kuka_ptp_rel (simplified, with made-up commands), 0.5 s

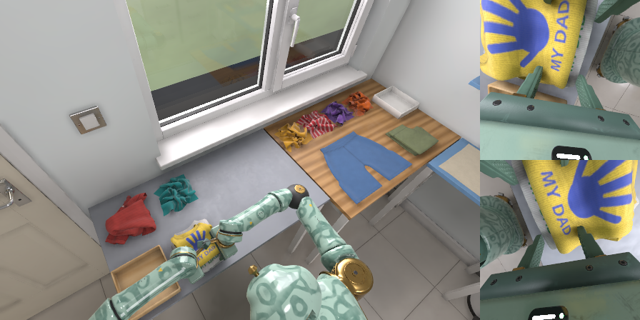R joints 103 18 -81 114 -139 111 149, 483 7 63, 16 15 -98, 99 -3 16, 60. L joints 114 42 -92 127 113 -95 26, 477 110 63, 16 -16 -97, -99 -4 -16, 60. Torso joints 137. Base. Camera 188 162 1049, 49 -37 -79, -56 -83 5

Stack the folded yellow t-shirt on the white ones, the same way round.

R: PTP_REL {A1 -0.49, A2 0.06, A3 0.37, A4 -1.10, A5 1.01, A6 -0.49, A7 -1.29}
R: GRIP(53.0)
L: PTP_REL {A1 -0.02, A2 -1.00, A3 -0.40, A4 -1.36, A5 1.27, A6 -0.59, A7 -0.75}
L: GRIP(53.2)
